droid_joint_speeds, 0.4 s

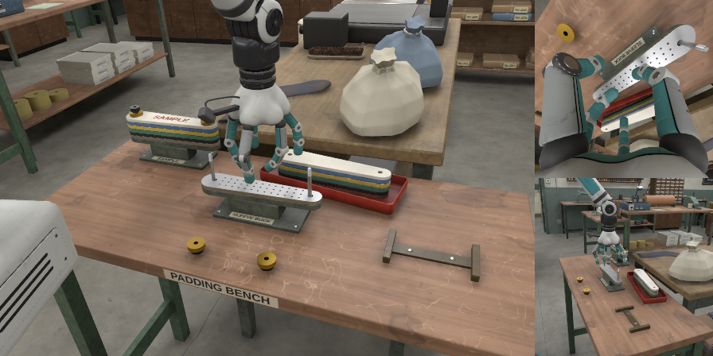R joints 26 38 102 3 40 -14, 550 -224 938, 2 3 -100, 97 -24 1, 124, tips 0 -55 147, 32 -11 150, 44 62 148, -46 64 148, -16 -6 147. Torso joints 753. Base. Camera -136 -369 1333, 83 17 -53, 16 -99 -6

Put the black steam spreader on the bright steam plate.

[0.08, 0.29, -0.68, -0.07, 0.38, 0.13, 0.21, 0.000, 0.000, 0.000, 0.001, 0.001, -0.003, 0.003, 0.002, 0.000, 0.000, 0.000, 0.000, 0.000, 0.000, 0.000, 0.000, 0.000, 0.000, 0.000]
